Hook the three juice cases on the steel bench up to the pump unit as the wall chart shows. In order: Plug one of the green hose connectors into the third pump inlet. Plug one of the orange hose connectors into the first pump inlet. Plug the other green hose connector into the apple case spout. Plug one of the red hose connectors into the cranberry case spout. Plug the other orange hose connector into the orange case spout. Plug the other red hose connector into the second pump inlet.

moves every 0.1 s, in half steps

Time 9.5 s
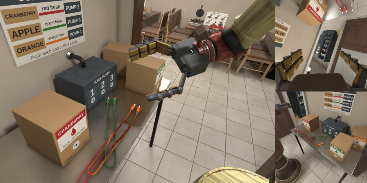C536 R506554345408533478534538414132e575453291

R502498499500500500460
R520492503500500500460
R549482512500498498460
R546490530506490485500
R515512549513478464500
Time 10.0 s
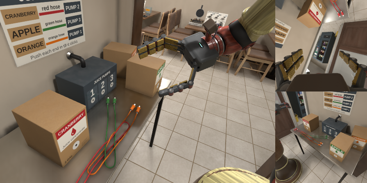C536 R513552348410537477538538415130e576453291

R483532562520470451460
R468540566525466448460
R468540566532466450460
R470538565538466453460
R473536559543466459460
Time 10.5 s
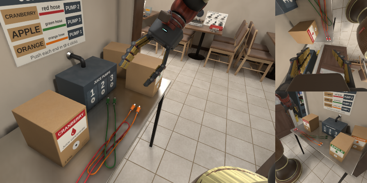C536 R505564367449580469578528445083e568454302

R472534559548466464460
R471534561551464469460
R469534562552464473460
R468534564555464478460
R471532563556462482460
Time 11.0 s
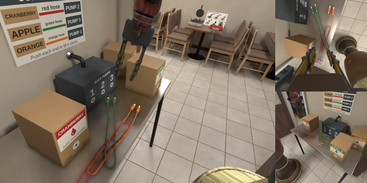C536 R497573383477597495596522482042e559456306

R471532561556460489460
R471532561557460493467
R472530559556458499500
R474530556551454502500
R480532551533450500500
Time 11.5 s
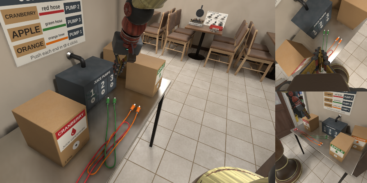C536 R488582399477591533595514528000e554458306

R483534545508450494500
R483538547491450487500
R477546554479448483500
R472552559472448479500
R472552559471450475500
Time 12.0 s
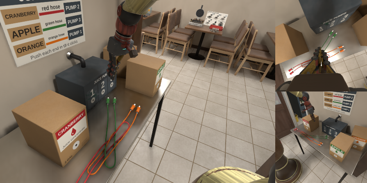C536 R481595415478597509570509571000e544470329

R473548553475452474500
R477540546481458477500
R481532539484464480500
R485526529490472481500
R489520522494478484500
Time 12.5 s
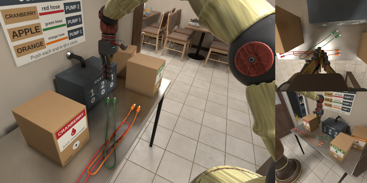C536 R475605427500599489544510589000e528494351

R493508511
R500500502500496498500
R503494497
hold
hold
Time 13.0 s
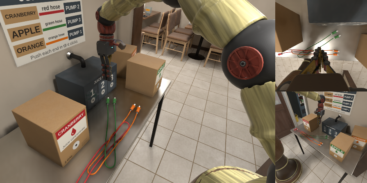C536 R475606428502599488541510591000e526499353

hold
R499496498
R499494498
R499494496
hold
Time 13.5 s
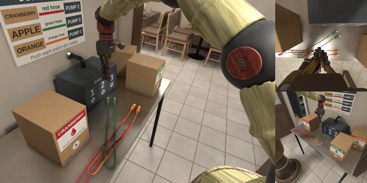C536 R474606428502599488541510591000e526499353

hold
hold
B501498500
B502492500
B505484500
B507476500
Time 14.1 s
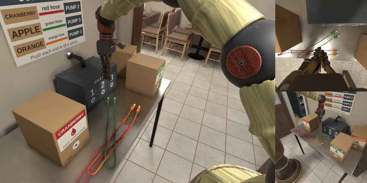C536 R475605430503599489541509591000e527499356

B510468500
B512461500
B514454499
B515448499
B517443500
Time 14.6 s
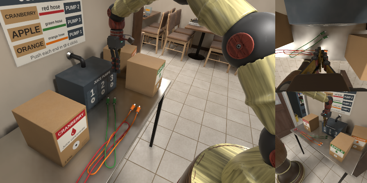C536 R485606451502599488542510590000e537499377

B519439500
B520435499
B520432499
B520431499
B521430499
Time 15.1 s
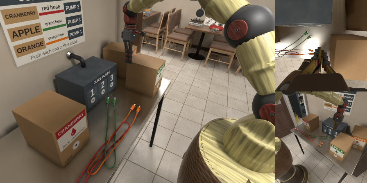C536 R501606484502599488542510590000e553499409

B521431500
B520433500
B519435499
B519438499
B518443500
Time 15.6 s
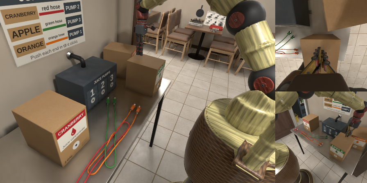C536 R518606518502599488542510590000e569499442

B516448500
B513454500
B511461500
B510468499
B508475499
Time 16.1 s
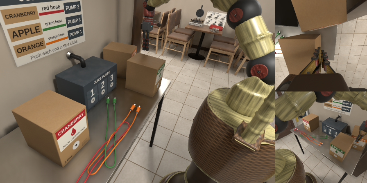C536 R528606539502599488542510590000e579498463

B505483500
hold
hold
hold
hold
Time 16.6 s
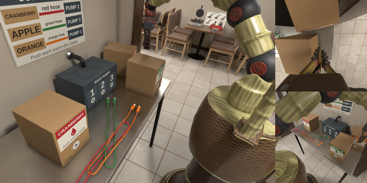C536 R530605543502599488542510590000e581498467

hold
R498512491500502500500
R491526479
R486540472500504500500
R488548474
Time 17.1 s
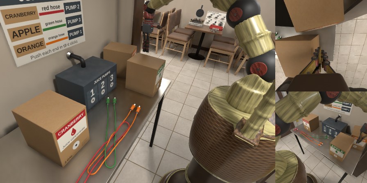C536 R529610541502599488543510590000e580500467

R494560482500502500500
R498564491
R501566496
R503564497
R503556497
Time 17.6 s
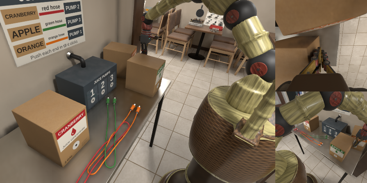C536 R527629538502599488544510589000e577508470

R503548497
R500540498
R501534494
R498518489
R498502481
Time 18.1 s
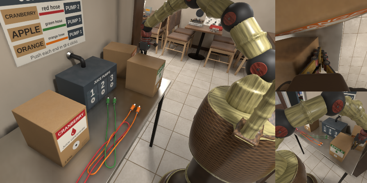C536 R527640537502599488544510589000e575513472

R498494475
R497494468
R495496460
R496498450
R499498444
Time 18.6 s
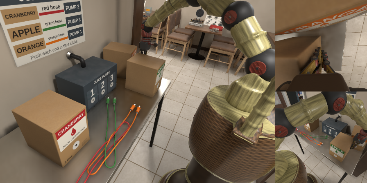C536 R526639534500599484546514588000e575511470

R502500441
R506502442
R508502450
R507502461509500498500
R507502471
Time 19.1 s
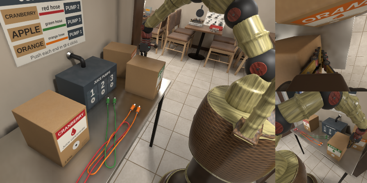C536 R526638526501599484545514588000e575506467

R503498486
R500490498
R497466505
R496440507
R498422508
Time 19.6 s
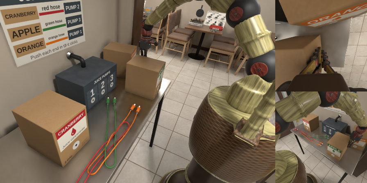C536 R526632526502599487545511589000e576503465

R501418506
R498418508
R499422506
R501432502
R501440502
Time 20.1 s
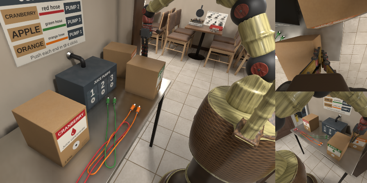C536 R526612528502599488545510589000e579494461

R500450500
R500460500
R500476500
R502490499
hold
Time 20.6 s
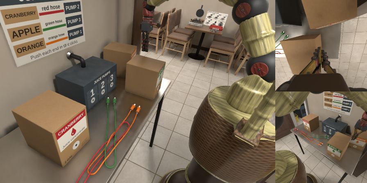C536 R526604528502599488545510589000e581491459

hold
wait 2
R503494497
R505494497
hold
hold
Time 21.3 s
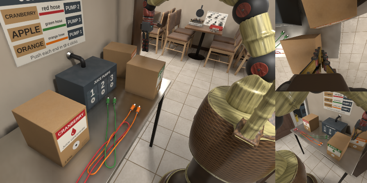C536 R526604528502599488545510589000e581490459

hold
R498464500501500502533
R491436494505504505500
R469444466516512518500
R448478434528520531500
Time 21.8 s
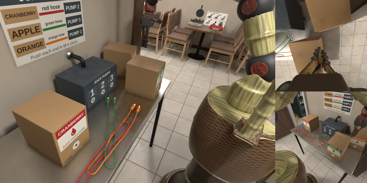C536 R523596526495600493548508588000e584483453

R431498410536526539500
R423504401541528545500
R425510400534528539500
R434510406522528530500
R437514411509526523500
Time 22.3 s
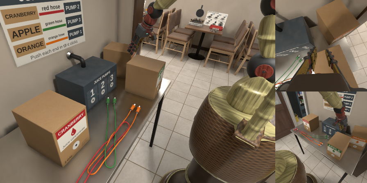C536 R505597502466590527567503575033e589469428

R435520402495528519500
R434524396486532517500
R440534397485532511500
R447546403485530503500
R452564406485532494500
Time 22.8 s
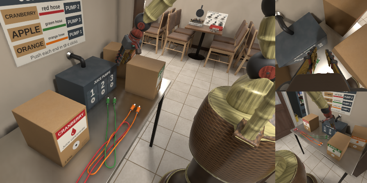C536 R486607474466589529585516550033e579473418

R455580411486534489500
R459590414485536486500
R460592417485534486500
R464592426485532486500
R469594441486526489500
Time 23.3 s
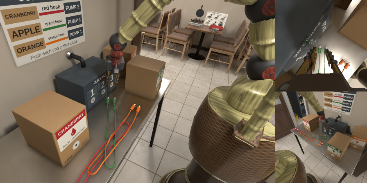C536 R474633452488596525598508519033e557490413

R480592471491516496500
R490588500496506499500
R497572514
R498556516
R500530510499500504500
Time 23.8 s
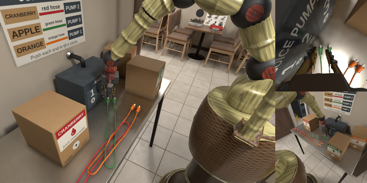C536 R471653452491597522599506514033e545507415

hold
hold
hold
hold
hold
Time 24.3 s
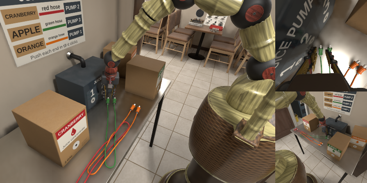C536 R471653452490597522599507514033e545508416

R503498503
R503496505
R503496503
hold
hold
R505498497506492501513
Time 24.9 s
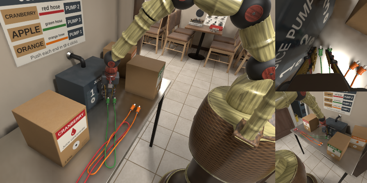C536 R471654453490597522599507514033e545508416

R508498494510484502500
R511500488513478505500
R511500488515474508500
R513502487515472508500
R511502486515474508500
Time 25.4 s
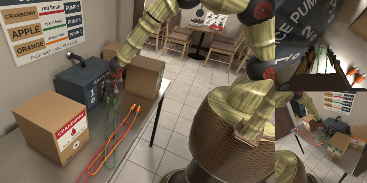C536 R473655450480593530593509534046e549507412

R511502488513478507500
R511500490511480507500
R508498492509484506500
R508500492507488506500
R505498495505492505500
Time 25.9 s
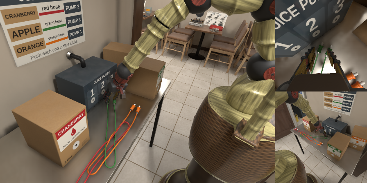C536 R475656448469589535586510550046e556510408

R504498499501496502500
hold
hold
hold
hold
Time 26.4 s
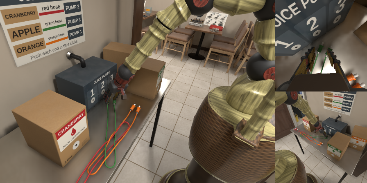C536 R475656448468588535585510552046e557510408

R505494497
hold
R504496499
hold
hold
hold
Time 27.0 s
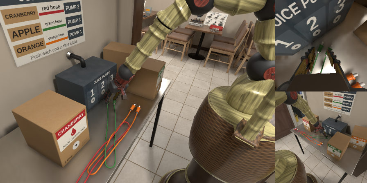C536 R475656448468588535585510552046e558510408

R502496499500510500487
R499496498500520500500
R493496496500528500500
R491496496500534500500
R491496494500536500500
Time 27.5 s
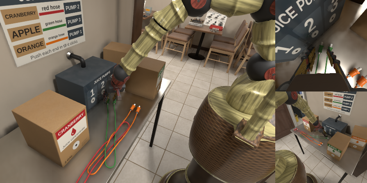C536 R473656447476588540593510535042e554512406

R491494494500534500500
R495494495500530500500
R497496495500526500500
R497496497500520500500
R499496498500516500500
